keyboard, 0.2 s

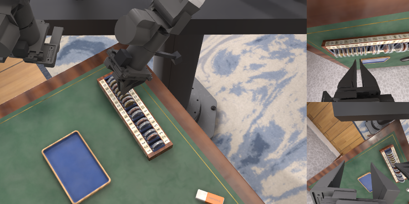R -239 704 548, -1 100 2, 100 1 -9, 75. L -49 796 488, -56 75 -36, 54 0 -84, 10. Camera 858, 3 87 50, 100 -3 0

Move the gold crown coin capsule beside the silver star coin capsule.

L> f1
